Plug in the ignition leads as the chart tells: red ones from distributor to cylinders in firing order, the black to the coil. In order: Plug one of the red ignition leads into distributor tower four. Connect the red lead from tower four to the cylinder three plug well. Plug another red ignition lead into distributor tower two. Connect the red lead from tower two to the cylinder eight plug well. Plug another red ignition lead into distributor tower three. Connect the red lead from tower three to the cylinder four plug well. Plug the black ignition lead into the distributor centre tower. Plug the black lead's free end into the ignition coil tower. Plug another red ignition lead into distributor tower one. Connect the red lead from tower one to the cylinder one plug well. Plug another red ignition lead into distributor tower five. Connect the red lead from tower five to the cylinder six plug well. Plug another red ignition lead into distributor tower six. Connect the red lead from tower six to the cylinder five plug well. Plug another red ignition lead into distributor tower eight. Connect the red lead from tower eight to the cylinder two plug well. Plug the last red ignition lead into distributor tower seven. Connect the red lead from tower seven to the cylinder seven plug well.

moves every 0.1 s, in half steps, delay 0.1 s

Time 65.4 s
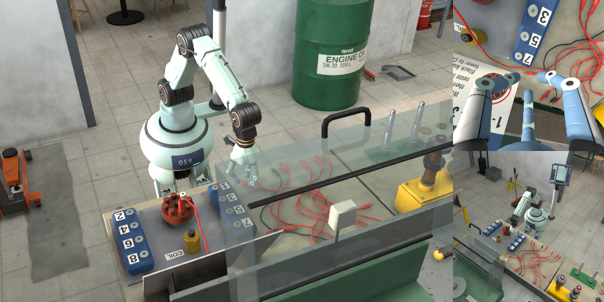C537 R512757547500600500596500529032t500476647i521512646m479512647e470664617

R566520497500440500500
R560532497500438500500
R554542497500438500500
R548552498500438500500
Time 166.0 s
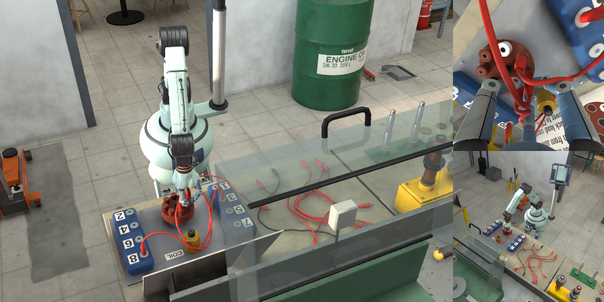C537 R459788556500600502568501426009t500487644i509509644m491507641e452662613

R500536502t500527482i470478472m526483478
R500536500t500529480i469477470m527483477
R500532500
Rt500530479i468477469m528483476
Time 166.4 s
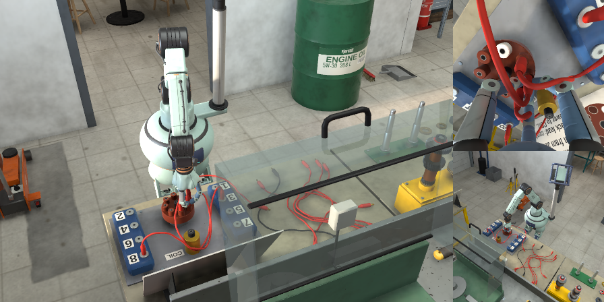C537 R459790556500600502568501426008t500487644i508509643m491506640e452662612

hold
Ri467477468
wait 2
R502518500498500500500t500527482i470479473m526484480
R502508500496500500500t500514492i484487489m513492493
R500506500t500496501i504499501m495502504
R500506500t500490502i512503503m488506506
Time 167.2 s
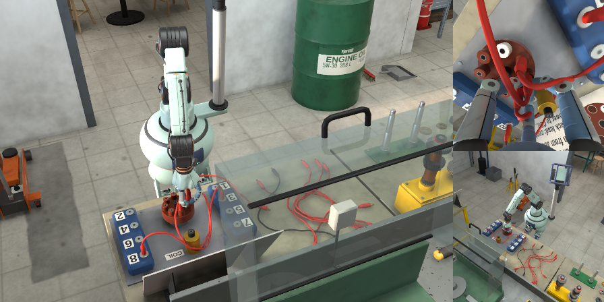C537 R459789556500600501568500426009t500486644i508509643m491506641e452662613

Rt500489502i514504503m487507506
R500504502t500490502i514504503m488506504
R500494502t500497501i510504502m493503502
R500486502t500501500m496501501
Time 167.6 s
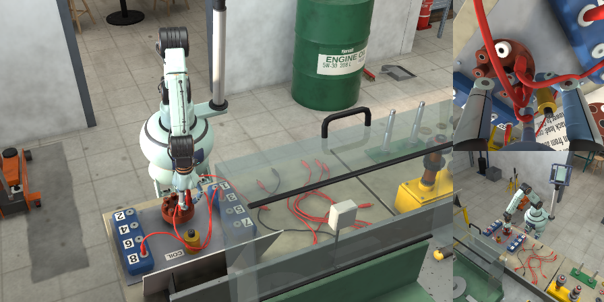C537 R459790556500600501568500426033t500475647i520511646m478513647e452662613

R500468502i504502501
R500444502i502501501m501498500
R502410500i501501501m502497499
R504386502498498502500i499500500m504496498
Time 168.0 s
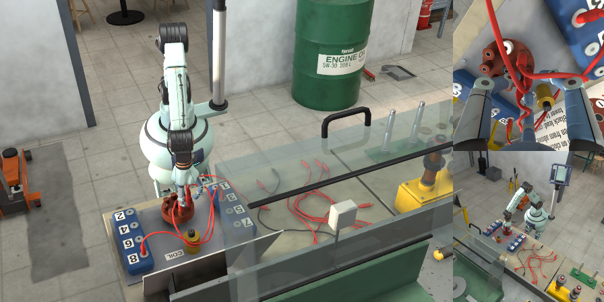C537 R459783556500600501568500426040t500476647i525513647m474516648e451659617

R518380505498488502500i498499500m505495498
R537390510500474500500i496498499m505496498
R559430513502458500500i496498499
R577472514502446500500m502500500
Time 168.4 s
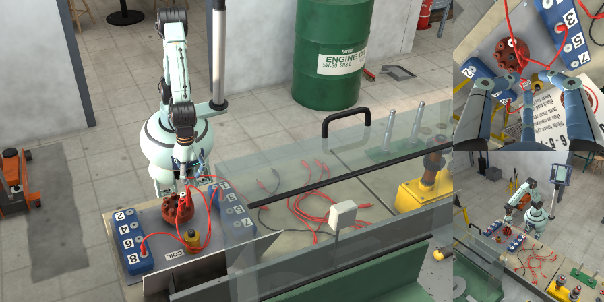C537 R463758558500600499575500434035t500476647i524513648m478512647e450651632

R583496516500440500500
R583506518500438500500
R581508518502440500500i499500500
R581508518502442500500
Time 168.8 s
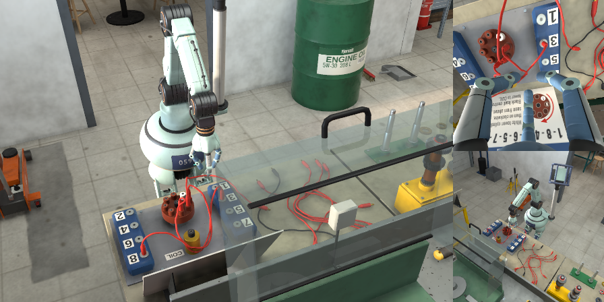C537 R480754561500600499596500472032t500476647i522512647m479512647e454651634

R583508518500440498500
R581508518500440498500
R581508518500440500500
R579512518502440500500
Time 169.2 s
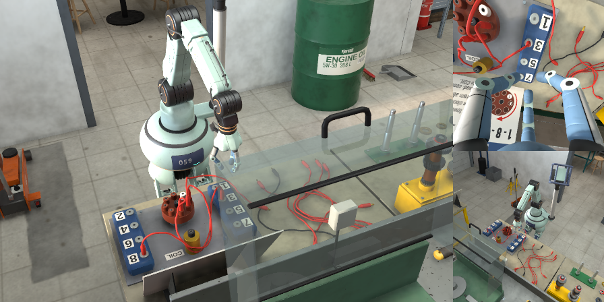C537 R498756565500600500598500518032t500476647i521512647m480512647e460653632

R573520519502440498500
R565530515500440498500
R555542511500440498500
R545554510500442500500
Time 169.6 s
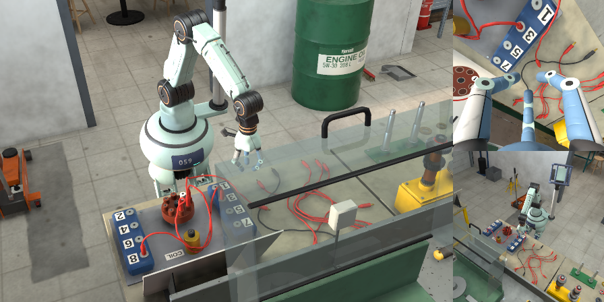C537 R514760569500600500580500560032t500476647i521512647m480512647e467656629

R537566510500440500500
R532574509500440498500
R528576509500442498500
R528576509500442500500
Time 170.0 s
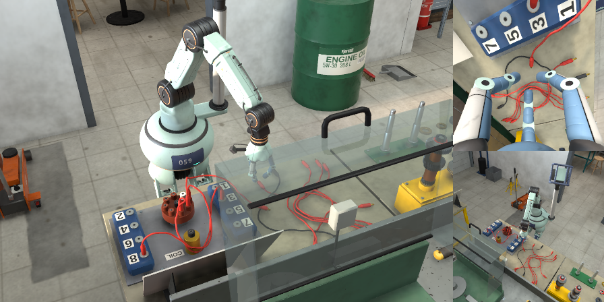C537 R523774571500600500545500589032t500476647i521512647m480512647e475662623

R526570507500444500500
R524562505500450500500
R518548503500462500500
R512534503500474498500
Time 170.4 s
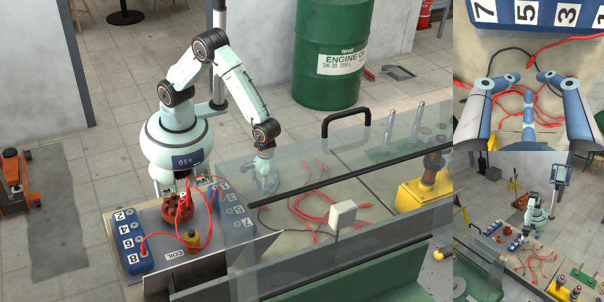C537 R529790573500600500505500600032t500476647i521512647m480512647e483669618

R506518502500486498500
hold
hold
hold
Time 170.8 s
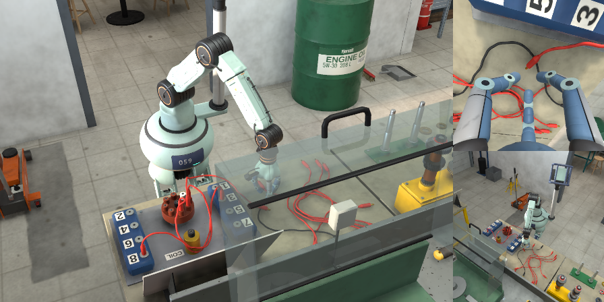C537 R531795573500600500492500600032t500476647i521512647m480512647e485672616

hold
R500510502498504508500t500498500i502501500m498501500
R498524504499506516500
R498536506499506524500
R496542506499508528500
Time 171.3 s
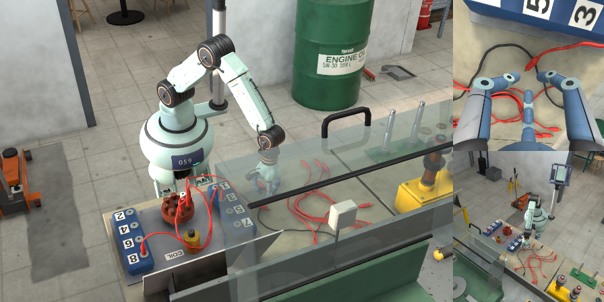C537 R530797574494600500494500600034t500475647i522512647m479512647e488674616

R496546506497510528500
R494548506499508524500
R494546504501504516500
R492540502500502508500
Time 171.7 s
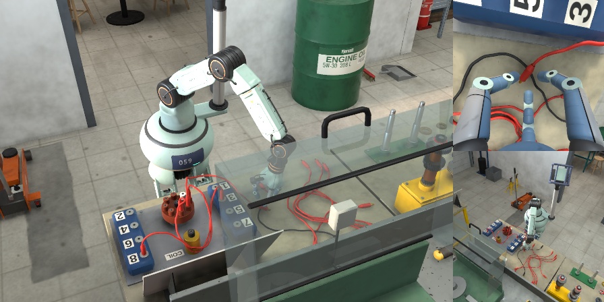C537 R529807575474597500500500600036t500474647i523513647m478513647e497684613

R490532500498502504500
R492522500
R496512500
hold
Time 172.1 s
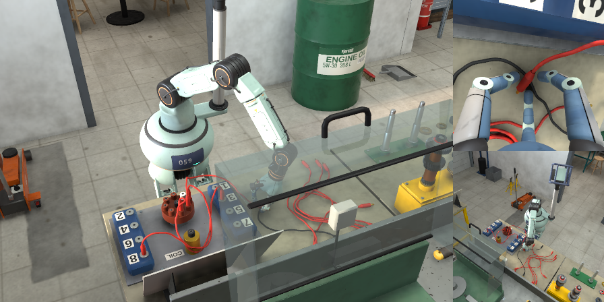C537 R527814576470595500502500600036t500474647i523513647m478513647e500690611

hold
Rt500505500i495497500m504498500
hold
Rt500505500m504497500
Rt500505500i495497500m505497500
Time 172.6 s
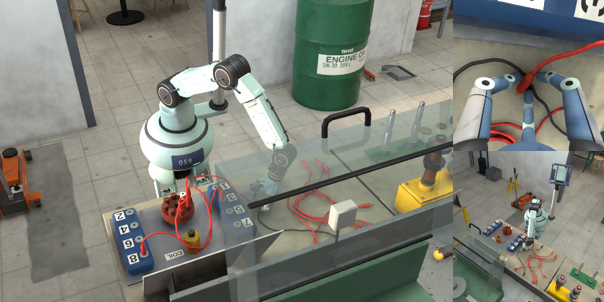C537 R527814575470595500502500600030t500477647i520511647m480512647e500690611

Rt500505500i495497500
Rt500505500i495497500m505497500
Rt500501499i498499499m502499499
Rt500512494i485492492m515491492
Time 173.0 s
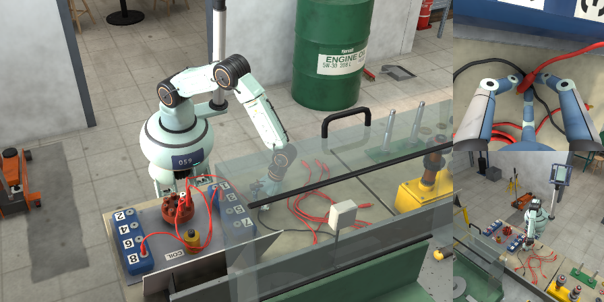C537 R527814575470595500502500600021t500481647i516509648m483510647e500690611

Rt500522488i474485482m526485482
Rt500528484i468481475m532481475
Ri474482478m526482478
Ri478484481m522484482
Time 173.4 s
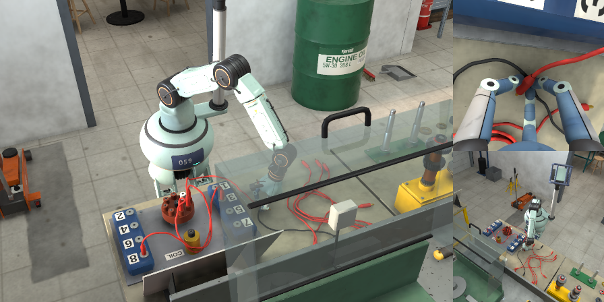C537 R527814575470595500502500600007t500484646i506507643m494507642e500690611

hold
hold
R500474500500502500500
R500442498500506498500
R500410496500518496500
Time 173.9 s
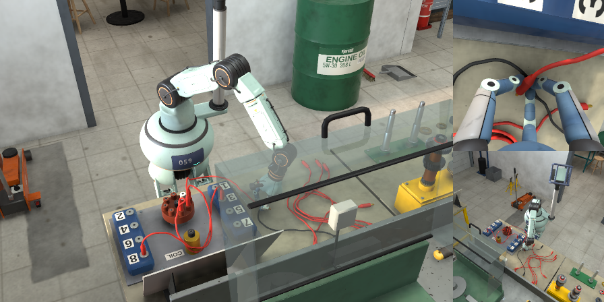C537 R527812575470595500502500600006t500484646i505506642m494507642e499688611

R498390494500532494500
R498384492500544490500
R498386492497550488500
R498390490498552490500
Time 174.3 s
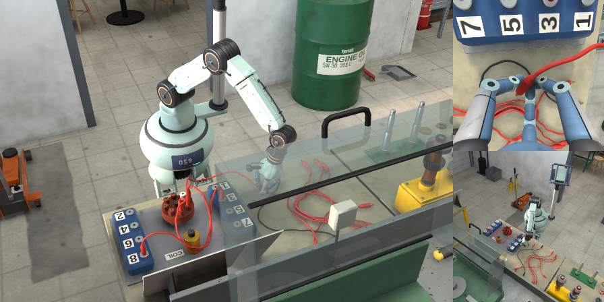C537 R527790574476597505525501597006t500484646i505506642m494507642e490675616

R500392490496552490500
R500396490494550490500
R498394492494550490500
R498394492494552492500
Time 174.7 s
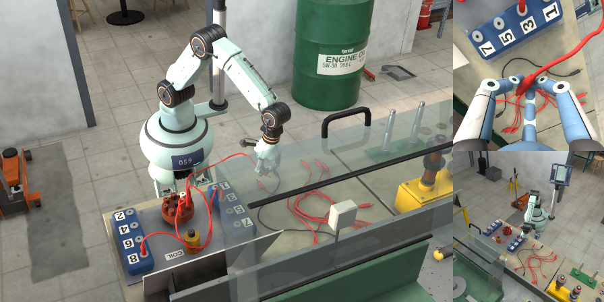C537 R527766572487599509560501580006t500484646i505506642m494507642e480665622

R495398488494552494500
R491406484496552496500
R485418481500552498500
R479432473504552502500
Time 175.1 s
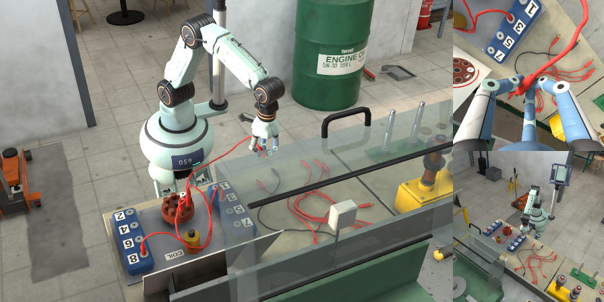C537 R526743570496600507586500550006t500484646i505506642m494507642e472658627

R472444467510552504500
R468456463514550503500
R464466462518550503500
R460470460520550501500
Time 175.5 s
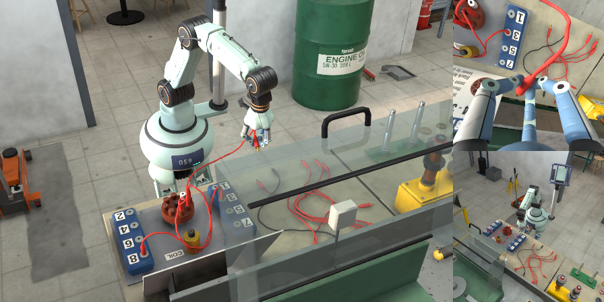C537 R520730564498599515599500513006t500484646i505506642m494507642e470659624

R456472458520548499500
R456474460520548495500
R456474460520548493500
R454474460520548493500
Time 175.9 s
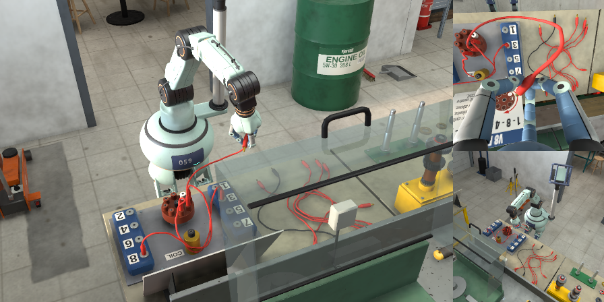C537 R511723555508595529597499475006t500484646i505506642m494507642e467664614

R456476462518548491500
R456474462518548489500
R454474462517548487500
R454474464515548485500
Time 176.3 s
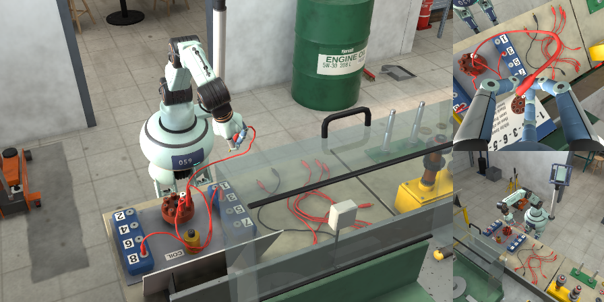C537 R502717546526589536581500442006t500484646i505506642m494507642e460669606

R452476464513550485500
R448478464511548483500
R440484463511548481500
R422494460509548482500
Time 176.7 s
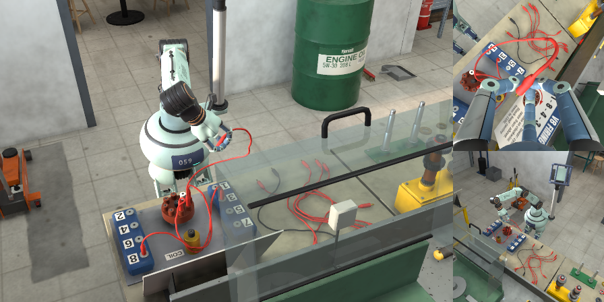C537 R492711538549581531554499416006t500484646i505506642m494507642e451669604

R406506456507548482500
R396520459505542484500
R392530461503536486500
R390538463501530486500
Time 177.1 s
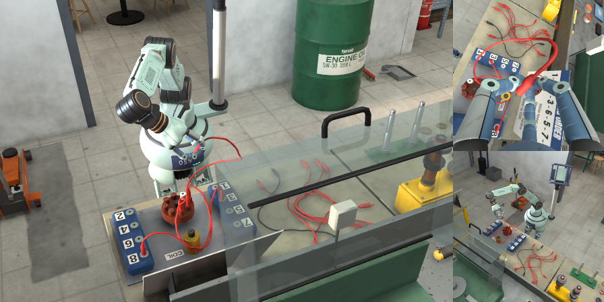C537 R473712528568572515522500402006t500484646i505506642m494507642e439667605

R390546467499526488500
R393556475500524492500
R399568489500522496500
R410578504500518498500
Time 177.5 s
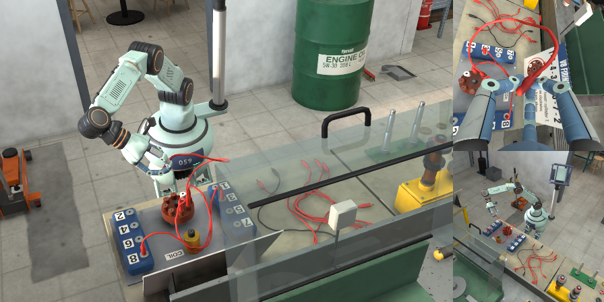C537 R449722520576565500501500400006t500484646i505506642m494507642e427671602

R419588516500512500500
R431594527500508504500
R442598537500506508500
R448600544
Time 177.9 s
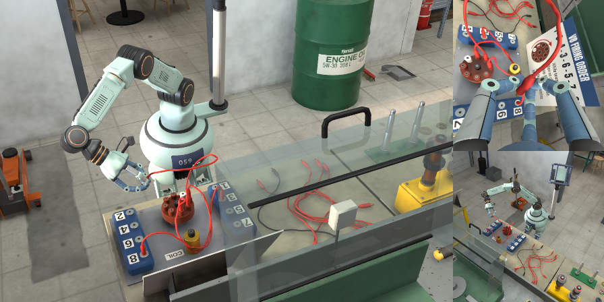C537 R430741523576564492490500400006t500484646i505506642m494507642e419674602

R452600544502502504500
R450602544502502498500
R452598542499500488500
R460580534497500470500
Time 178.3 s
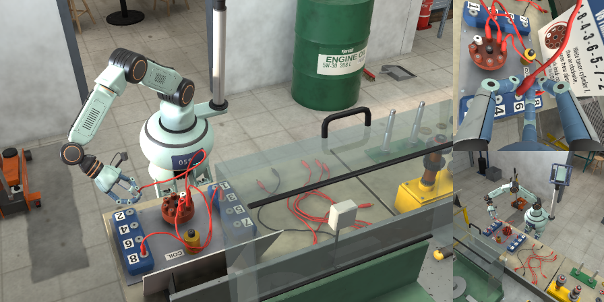C537 R419763533575565491488500401006t500484646i505506642m494507642e412678601

R471558523494502456500m522483481
R483552513494502454500
R490552506494500458500
R496554504497500468500
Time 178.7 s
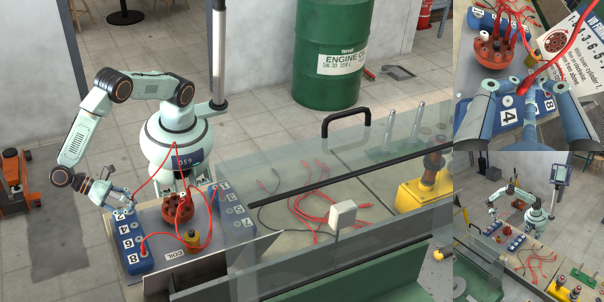C537 R412778538590542488487500401006t500484646i505506642m494507642e398695596

R498548502499500482500
R500528500500500492500
hold
hold
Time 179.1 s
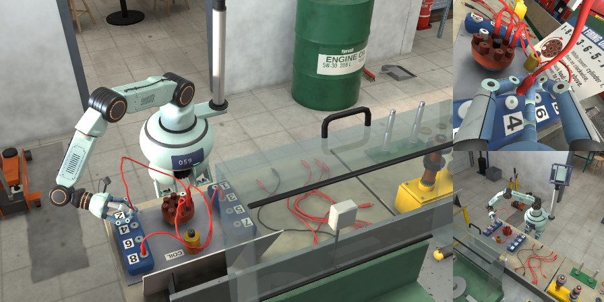C537 R412787538596526488487500401006t500484646i505506642m494507642e392709592

hold
hold
hold
R500502502
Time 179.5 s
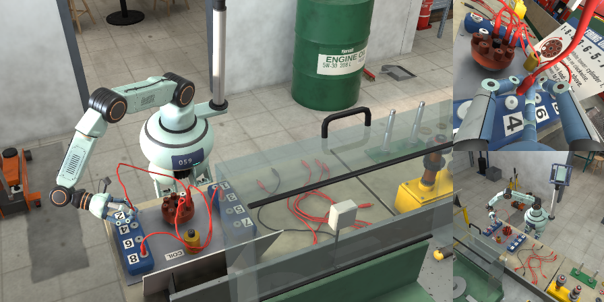C537 R412787538596526488487500401006t500484646i505506642m494507642e392709592

R498506502t500522488i481487485m518485485
R494512502t500519490i484488488m515487488
R492518502t500518491i486489490m513488490
R492520502t500517492i488490491m512489491
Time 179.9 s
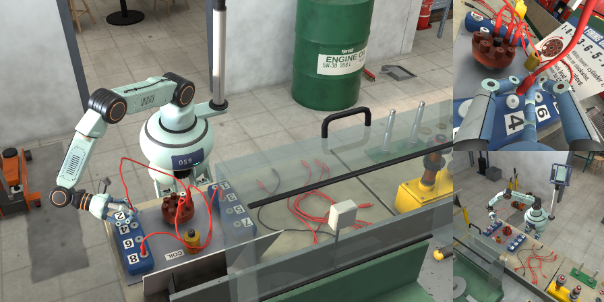C537 R411788539596526488487500401006t500484646i505506643m494507642e392710592

R496522500t500516492i489491492m510489492
R500520498t500515493i489492493m510490493
R502514498i490492493m509490493
R504510498t500515493
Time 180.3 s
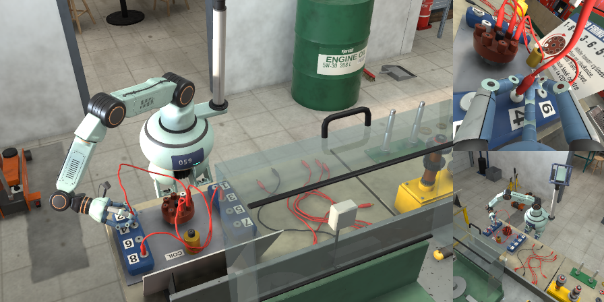C537 R411793539596526488487500401007t500483647i506506643m494507643e390714592

R502508498i490492494m509491494
R500506500m508491494
R498504500
R498506500
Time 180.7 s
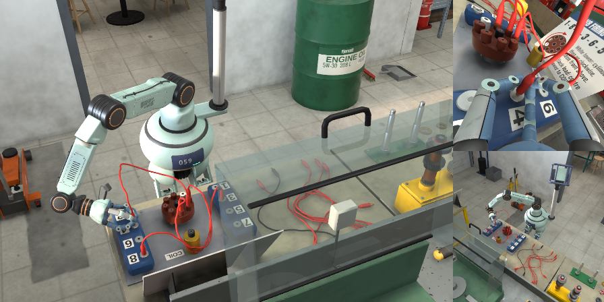C537 R411794538596526488487500401008t500483647i506506644m494507643e390715591

hold
R500506498
R500508498
R502510500
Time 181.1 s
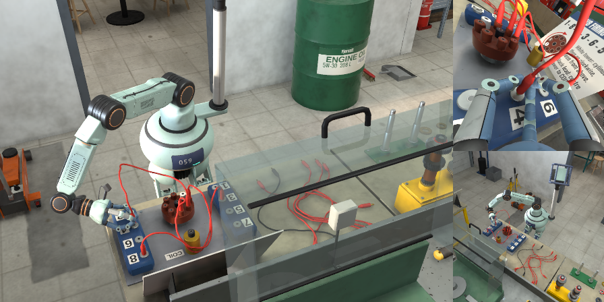C537 R411794538596526488487500401007t500483647i506506644m494507643e390716591

R502510500
R502510500
R502506500t500514494i490493493m506490495
R504506498
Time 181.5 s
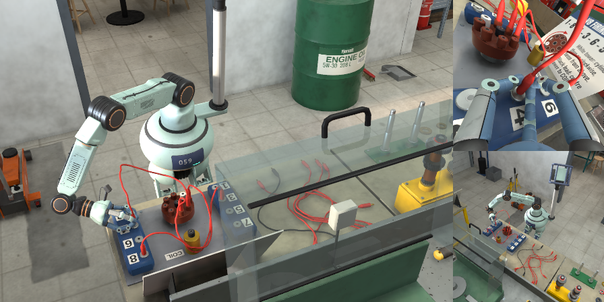C537 R411796538596526488487500401007t500483647i506506644m495507643e390717591

R506506498
hold
hold
R502506500
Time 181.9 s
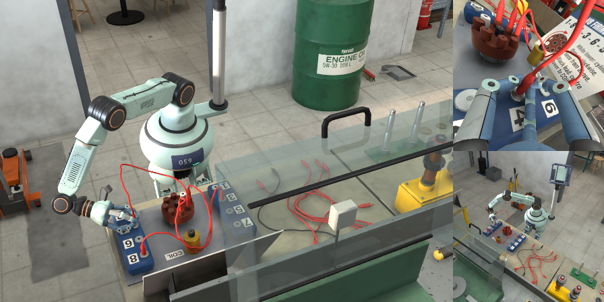C537 R411796538596526488487500401007t500483647i506506644m494507643e391716591

hold
hold
R502506500t500514493i489493493
hold
Rm505490495
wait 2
Rt500507497i494496497m503495498
Rt500499500i499500500m501500500
Rt500498500i502501500m498501500
R502504500500500502500t500496500i503502500m496502500
R502504500500500504500t500493499i508504500m489504501
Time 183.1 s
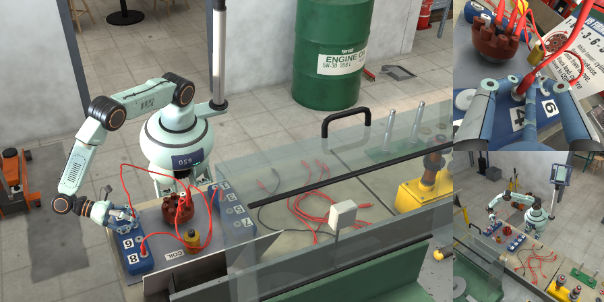C537 R411796538596526488487500401010t500481647i508507645m495508643e391717591

R500502500502500508500i509504501m484505503
R500502500503500514500t500497500i509504502m481506505
R500500500503500520500m480506505
R498498500505500528500t500501500i504501501m481504503
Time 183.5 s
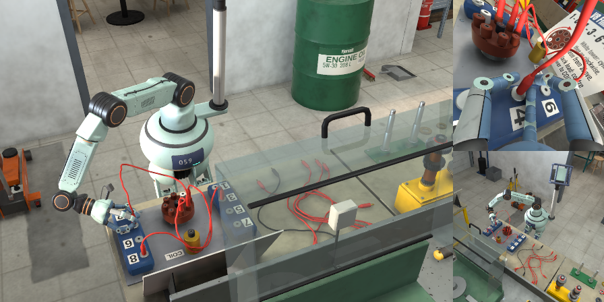C537 R412796538593533488487499401025t500475646i516511645m488512644e392712591

R500496500505500532500t500501500m484502502
R500496502506500534500m486500502
R500496502506500534500
R502496502506500534500m493498501
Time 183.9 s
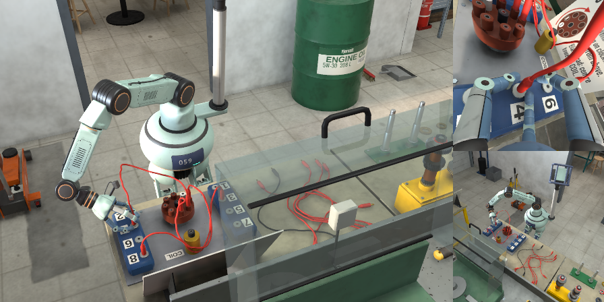C537 R411796539583554489487500401035t500476647i520512646m475515647e398700593

R504496500506500534500m497498501
R502494500506500536500m500497501
R502494500506498536500m506498500
R504496500504498536500m509499499
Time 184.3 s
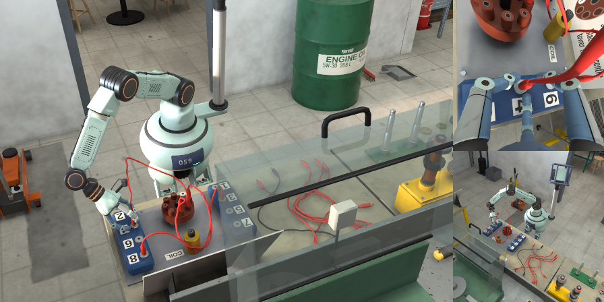C537 R411795539566574491486500401039t500476647i520512646m468513648e406689596

R504496500504500534500m509499498
R504496500506500534500
R504496500506500536500
R504496500504500536500
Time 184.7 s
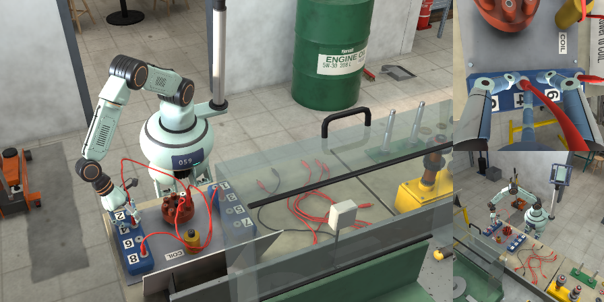C537 R411795539545589494487500401033t500476647i520512646m478512647e415680598

R504496500504500536500m501500500
R504498500506500534500
R504498500505500530500
R504498500503500526500
